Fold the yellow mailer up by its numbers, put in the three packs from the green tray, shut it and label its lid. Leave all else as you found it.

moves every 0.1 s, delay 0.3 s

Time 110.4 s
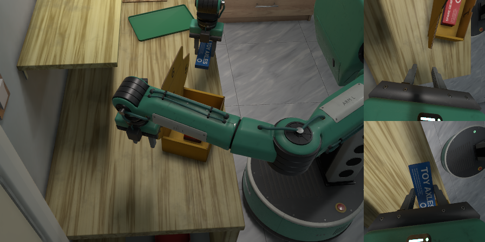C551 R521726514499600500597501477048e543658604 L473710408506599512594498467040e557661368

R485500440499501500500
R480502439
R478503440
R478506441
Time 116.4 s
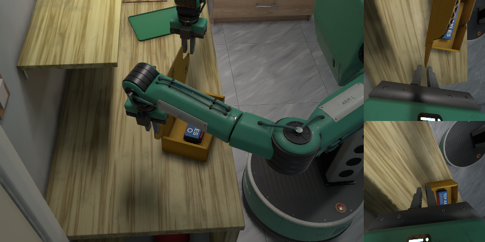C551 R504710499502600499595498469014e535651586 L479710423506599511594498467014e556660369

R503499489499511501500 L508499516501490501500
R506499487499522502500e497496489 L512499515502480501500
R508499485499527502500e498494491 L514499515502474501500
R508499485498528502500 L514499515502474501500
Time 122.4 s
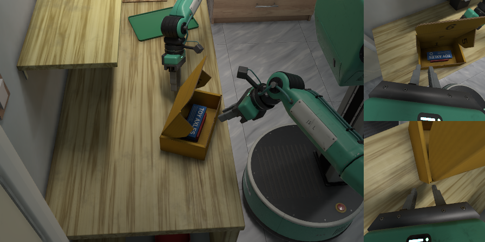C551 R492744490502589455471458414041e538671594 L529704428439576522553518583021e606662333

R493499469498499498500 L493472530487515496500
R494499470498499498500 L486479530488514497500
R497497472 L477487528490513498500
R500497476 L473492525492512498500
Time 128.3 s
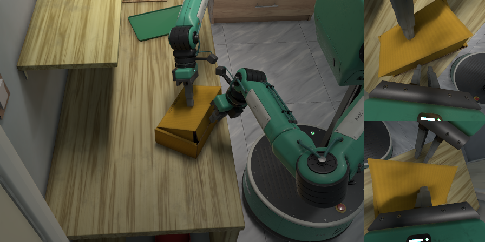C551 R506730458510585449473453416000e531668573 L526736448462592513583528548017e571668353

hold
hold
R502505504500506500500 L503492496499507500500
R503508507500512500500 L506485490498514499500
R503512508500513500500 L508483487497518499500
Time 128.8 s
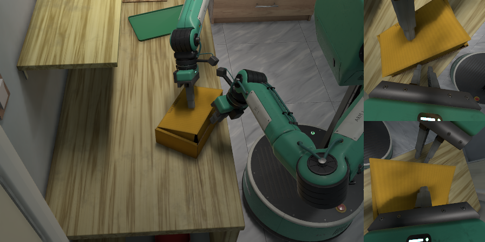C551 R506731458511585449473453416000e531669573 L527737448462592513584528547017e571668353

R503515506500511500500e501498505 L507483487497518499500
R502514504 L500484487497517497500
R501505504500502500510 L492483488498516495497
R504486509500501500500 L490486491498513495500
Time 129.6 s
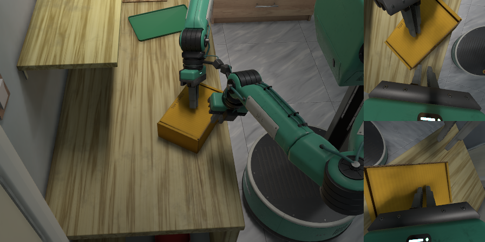C551 R508733462501585447458452423015e532666578 L526725439476595521597522508015e581659346

R526479557491506513506 L495494498499506498500
R527482558490507514500 L495496499499505498500
R524483555490506513500 L495496500500505498500
R513486549491506511500e550512554 L494496501499506498500
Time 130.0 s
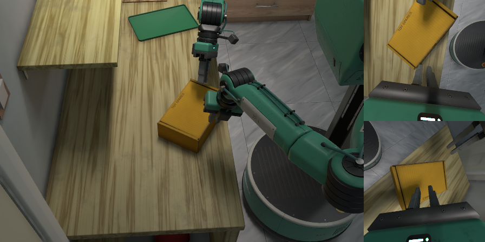C551 R518720484482577439462438432027e544657606 L523722437482596523598519498012e581656346

R499490543492506509503e545507542 L493496502499507498503
R482494539493506507500e539504533 L491497502499507498500
R468497539493506505500e533503525 L490497503499507497494
R456499540491507504500e526500518 L490498505499507497500
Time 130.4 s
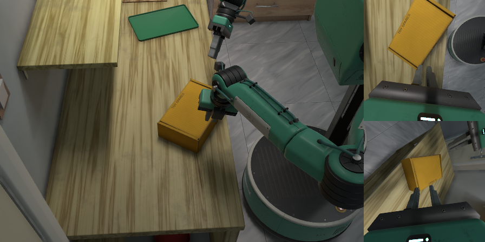C551 R524714505464564432468423445030e565662631 L520721438487596523598516489015e578656348

R449500541491507504500 L490498506499507497493
R450499540492507504500 L491499506499506497500
R453499537492507503500 L491499506499506498500
R458499534492506503500 L492499506500506498500
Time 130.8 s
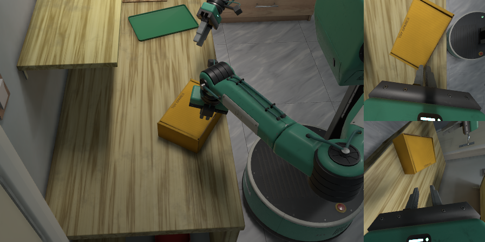C551 R507714522453553429468415457030e578662639 L516720440493597523597512478005e573655352

R460499531493506503500 L493499505500505498500
R463499529494506503500 L493499504499505498500
R462500531494506503500 L493499506499505498504
R457499535493506503500 L492499507499506498504
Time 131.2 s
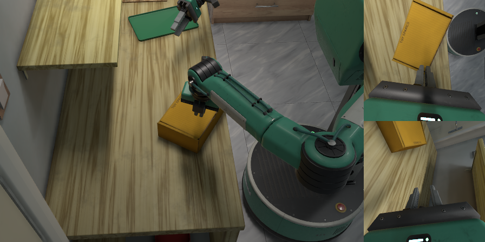C551 R488713537445542428469410470030e580662640 L512720442499597523595508470005e569656356

R453499537492507503500 L490499507499506498491
R449498539491508504500 L489499507499506497500
R448498541491508505500 L490499507499507497500
R449498540491508504500 L489499507499507497500e485499518
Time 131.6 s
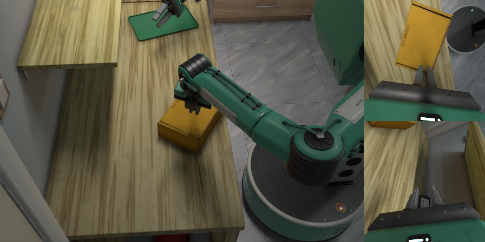C551 R470714552437533430470406483030e582678640 L508720445504598521593505462000e564656361

R457498533492507504500 L491499506499506498500e488498515
R474497519495504503500 L495499504
R491498506 L500499501500501500500
hold
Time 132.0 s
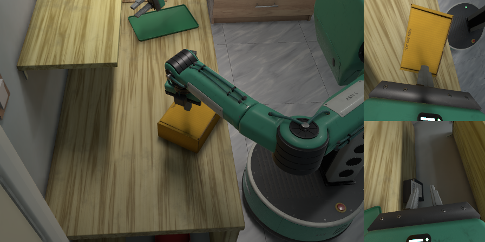C551 R449714569428520433475403498030e577692633 L503719448510598519589500454000e558656367

R501497498
hold
hold
L501500499
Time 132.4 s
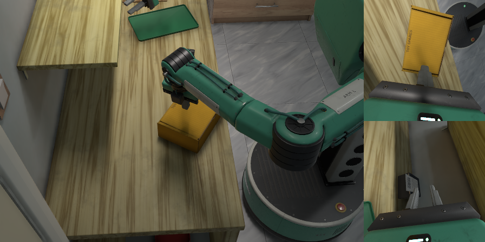C551 R447713571427518434476403500030e576694632 L503719449510598519588500453000e558656368

hold
R502498498 L501500498
R502498497 L501500497
hold
R501498498
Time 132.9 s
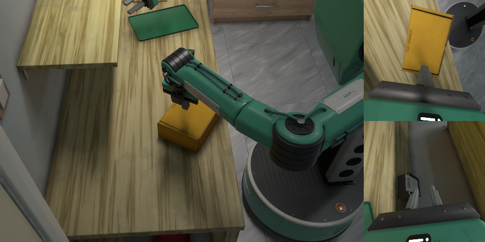C551 R446713570427518434476403500030e576694632 L503720448510598519588500453000e558656368

R501498499
hold
R499505498500500501500
R496518496500500503500
R493531493499499505500
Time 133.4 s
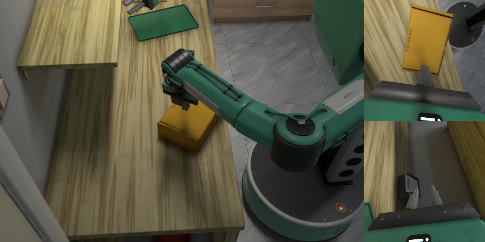C551 R446713570427518434476403500030e576694632 L503720448510598519588500453000e558656368

R492536493499499505500
R492533493500499505497
R491527492500500505500
R488522488500500504500
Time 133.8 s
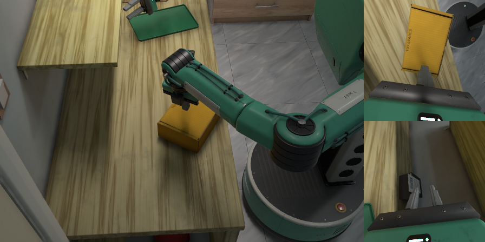C551 R444722568427514433480402500030e574705625 L503720448510598519588500453000e558656368

R484515483500500503500
R483508483500500502487
R487504486
R492500491
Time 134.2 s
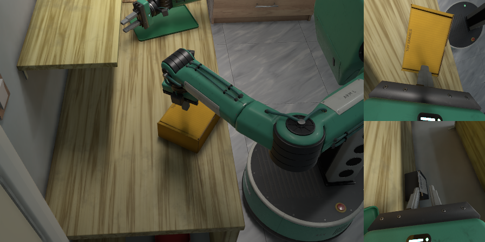C551 R439734564427510432486401500027e570714615 L503720448510598519588500453000e558656368

R497498495
hold
hold
R501499500500500501486
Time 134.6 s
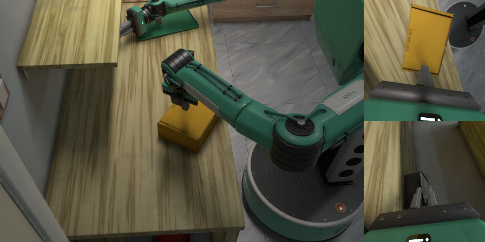C551 R434736560427509432488401500014e566715610 L503720448510598519588500453000e558656368

hold
R501499499500500500500
hold
hold
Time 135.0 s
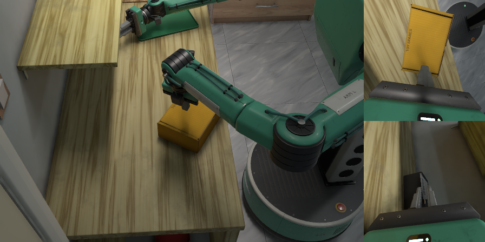C551 R433736559427509432488401500000e565715609 L503720448510598519588500453000e558656368

hold
hold
R501492500500500503500
R501483500500500506500
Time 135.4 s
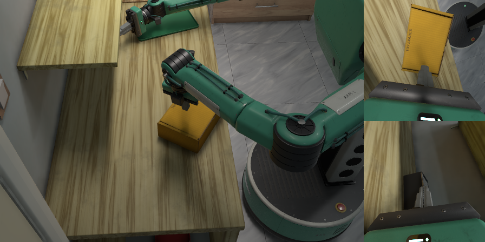C551 R433736559427509433488401500000e565715609 L503720448510598519588500453000e558656368

R502471499499501507500
R505463498499501507500
R513468493500502505500
R522478486500503504500
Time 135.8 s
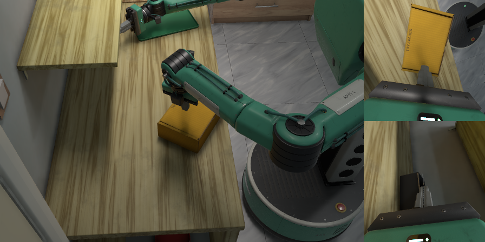C551 R433730559426504433494400501000e566715610 L503720448510598519588500453000e558656368

R535489476500505502500
R546495470500507501500
R552497467500508501500
R553498465499508501500
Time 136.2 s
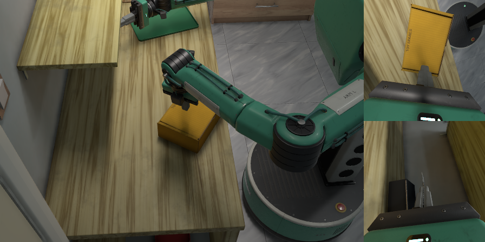C551 R440720555424500436500400501000e571715615 L503720448510598519588500453000e558656368

R553498464499507500500
R553498465500507500500
R553498466500508501500
R552498466500508501500
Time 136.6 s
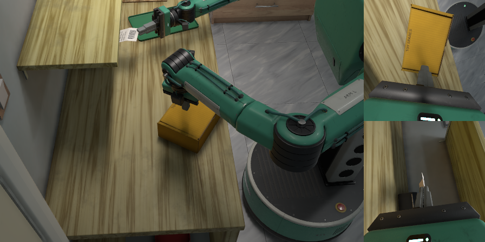C551 R464720539416500446500400501000e586719623 L503720448510598519588500453000e558656368

R552498465499508500500
R552498465499508500500
R552499466500508500500
R552498466500508501500
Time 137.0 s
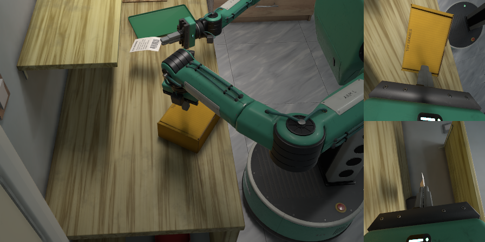C551 R485720524410500456500400501000e592724622 L503720448510598519588500453000e558656368

R552498466500508501500e512534467
R552499466500508500500
R552498466500508500500
R551499466499508500500
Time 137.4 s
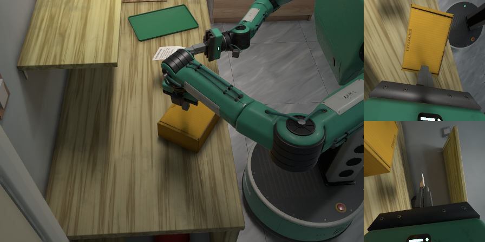C551 R504720511406500466500400501000e597734614 L503720448510598519588500453000e558656368

R545499467499507500500
R536500469500506500500e517523455
R522501469500504499500e508516458
R507503468499503498500e500512458
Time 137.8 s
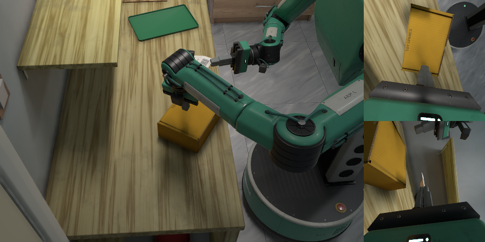C551 R528720495403500478500400501000e608752591 L503720448510598519588500453000e558656368

R490504461498501498500e489509454
R478505454498500497500e481506449
R472505450498500496500e477502447
R473505453498500496500e478498451
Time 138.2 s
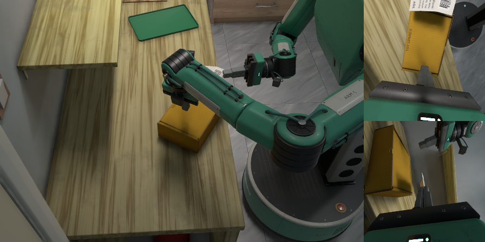C551 R532722481402502483498400502000e608758572 L503720448510598519588500453000e558656368

R482503469
R492501487499499499500
hold
hold
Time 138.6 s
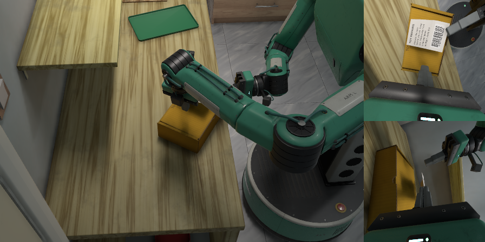C551 R521724462402506483493400505000e600758553 L503720447510598519588500453000e558656368

hold
hold
hold
hold
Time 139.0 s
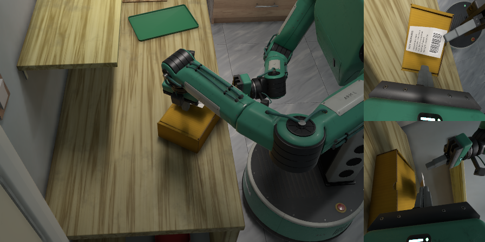C551 R520724461402506482493400505000e600758553 L503720448510598519588500453000e558656368

R500500503
hold
hold
hold
R501506501498500497500 L501507514500501500500
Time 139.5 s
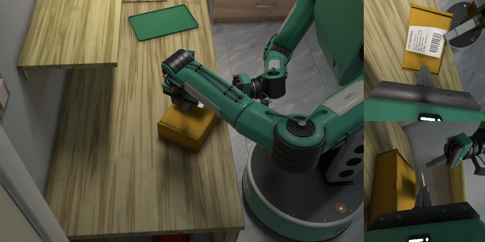C551 R520724462402506482493400505000e600758553 L503720447510598519588500453000e558656368

R501513501497500494500 L501515528
R501516501497500493500 L502519535e482508525
R501516500497500494500 L502518534500501500500
R502515500 L502518533
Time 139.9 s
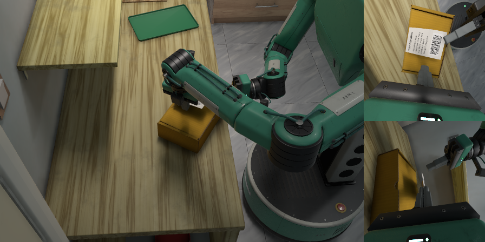C551 R520727462402510482489401507000e601758553 L503723453511598519588500452000e555658371

R502515500500500499510 L502519531500501500500
R501509500500500500508 L501517520
R501502500500500500503 L501516507
L501515500e499506502
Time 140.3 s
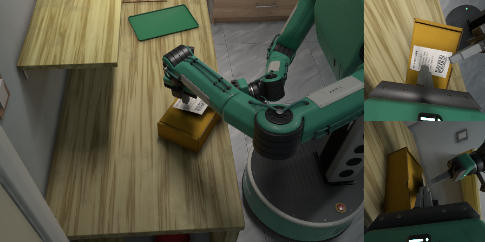C551 R520733462403515481483402510000e603759553 L503730465511598519587499451000e550661379

R504497501 L501514500
R516494504 L501509501
R527492507
R522495506
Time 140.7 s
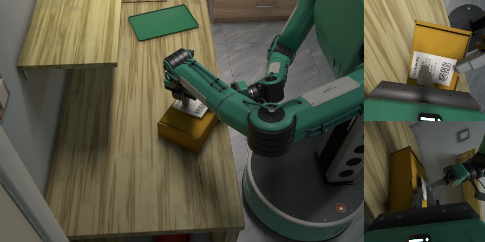C551 R521734461403515482483402509011e604760553 L503737468511598518587499451000e548664383

R510498503 L501506501500500500500
R502499501e498498502
hold
hold
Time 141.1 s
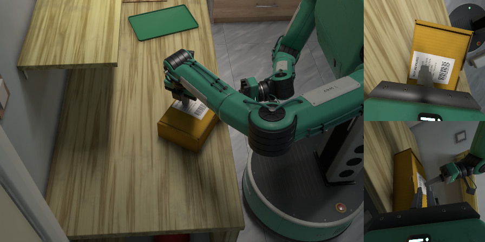C551 R529732463403515481483402509011e609761555 L503737468511598518587500451000e548664383

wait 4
R500499500
hold
hold
hold
R507492509500502500508 L502500500500502500500
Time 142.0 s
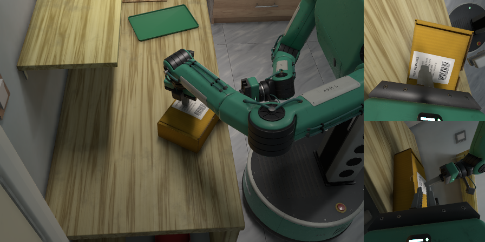C551 R529732463403515482483402509011e608760555 L503737468511598518587500451000e548664383

R514484517500503500516 L504494499500503500500
R519480522 L514492493
R520479523499501500508 L523494488500501500500
R520479523 L520503489
R518480523500501500505 L510510495
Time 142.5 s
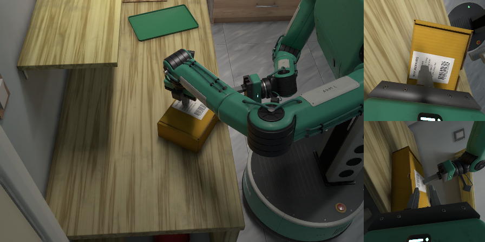C551 R532728467402515484483402510027e611761557 L504736468511598518586500449000e549664381

R515483521 L502511499
R511487516 L500506500
R506493509 L501499500
L503493499
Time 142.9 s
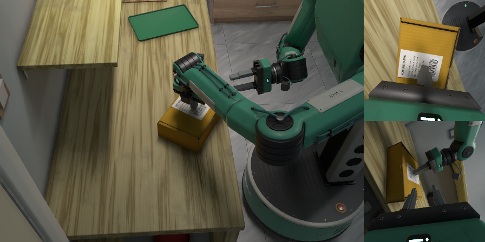C551 R540720477402515484483402510040e616761562 L510738464511598518585500448000e552665377

L515491492e508493487
R502499500 L527494485e514492478
L524503487
L511510494
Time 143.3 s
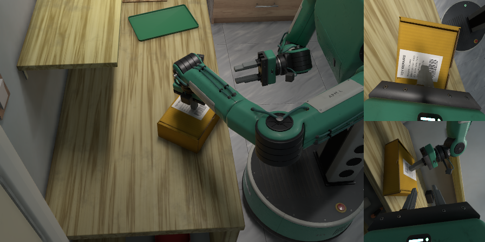C551 R542718480402516485483402510040e617761563 L511736463512598518585499448000e553663375

L502511500
L500507501
L501499501
L501493501
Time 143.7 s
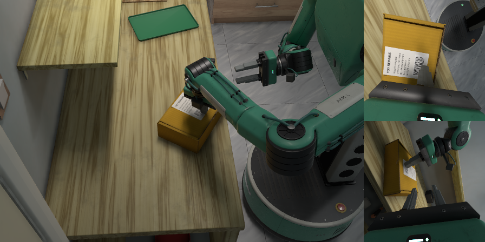C551 R543718479402515485483402510040e617761562 L518738458511598518586500448000e556663370

L501491501
L501493500
hold
R501499501
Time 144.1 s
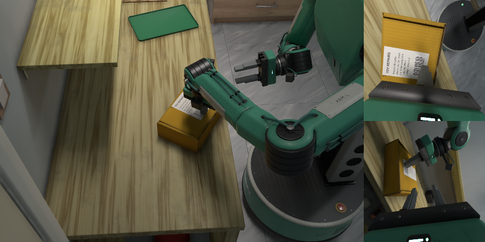C551 R542718480402515485483402510040e617761562 L518737459512598518586499448000e556663370

L501499501
hold
L501499501
hold
L500499502
R502500501
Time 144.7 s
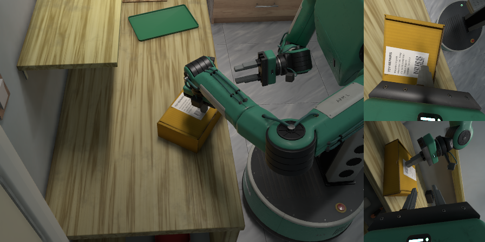C551 R543718480402515485483402510040e617761563 L518736459512598518585499448000e556663370

L501499502
hold
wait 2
R501499501500500500513 L500486497500500500531
R501499501500500500526 L498472491500500500540
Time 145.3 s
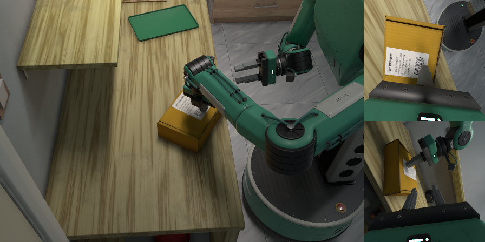C551 R543718480402515485483402510040e617761563 L518736459512598518586499448000e556663370

L494465477500500500540e512483485
R501499500500500501518 L491466462500500500540e518482479
L489467454500500500528
L489469455500500500509
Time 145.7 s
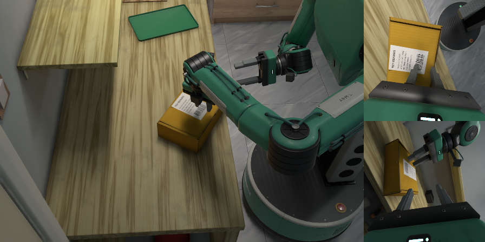C551 R543718480402515485483402510066e617761563 L517727455512598518585499448050e559658367

L493479470
L497490488
L499497498
hold
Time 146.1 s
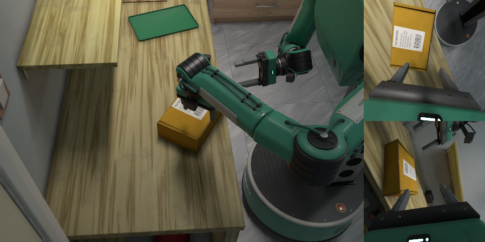C551 R543718479402515485484402510080e617761563 L512715437511598519585500448080e567654358

hold
hold
L494509522500500500474
L486520543500500500460e470507532
L482526555500499500460e464508542
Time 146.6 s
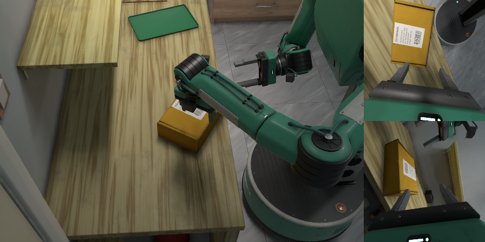C551 R543718480402515485484402510080e617761563 L512714437512598518585499448080e567654357

L482524553500499501460
L484524551500499501476
L485524546500499500489
L487525533
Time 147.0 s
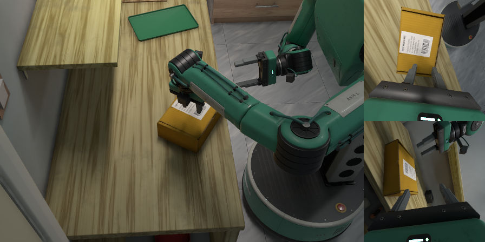C551 R543718480402515485484402510080e617761563 L506723453512598518586499449021e554657373

L491525520e489514522
L497522508e495510511
L500516502
L501509500
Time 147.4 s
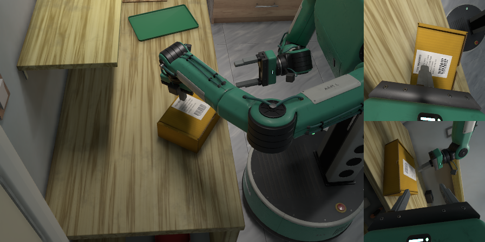C551 R543718480402515485484402510080e617761563 L500733470512598518586499449000e546664386

L501507499
L501500499
L501490499500500500526
L503479497
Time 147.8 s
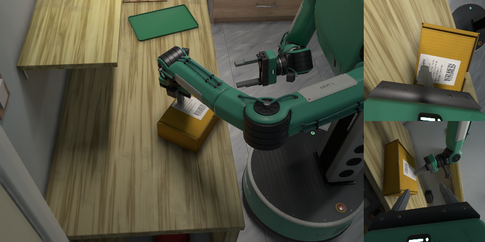C551 R543717480402514485484402510080e617761563 L499737471511598518586500449000e546665387

L505471492500500500538
L507472482e508486484
Re496498502 L506474471500500500518e513485477
L506475461e518485470
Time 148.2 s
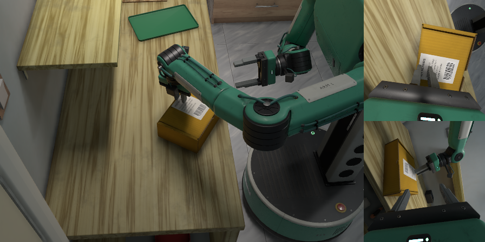C551 R542718480402515485484402510080e617761563 L499734470511598518586500449026e547663386

L507477455500500500516
L508476454
L507478458
L505486472
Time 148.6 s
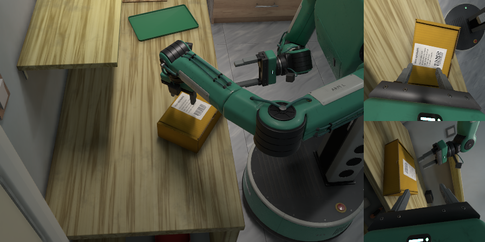C551 R543718480402515485484402510080e616761563 L502722457511598518586500449073e554656373

L503494489
L501498499
hold
hold
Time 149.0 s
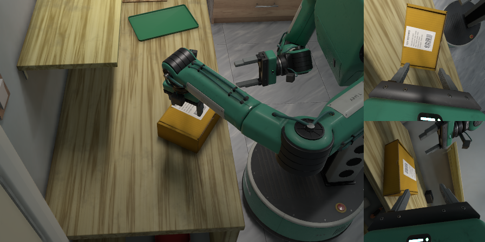C551 R543718480402515485484402510080e616761563 L504715442511598519586500449078e561654364

hold
hold
hold
hold
